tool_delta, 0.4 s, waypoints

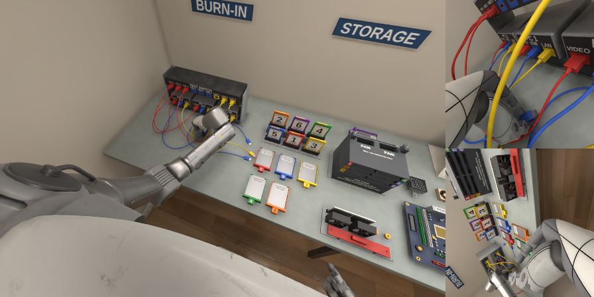R 275 548 9, -43 -32 85, 22 87 44, 9, tips 16 33 135, 16 68 135, 7 47 80, -11 44 71. L -94 733 613, 2 100 3, 76 1 -65, 2, tips 16 -37 134, 17 -63 135, 7 -47 72, -11 -45 62. Base. Head 22 55. Camera 746, 0 82 57, 100 0 0

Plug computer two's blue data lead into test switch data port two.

R500500500500500500499t500500499i500500500m500500500r500500500 L493478452502509490498t505462481i508538479m500499496r500499498 B500500500
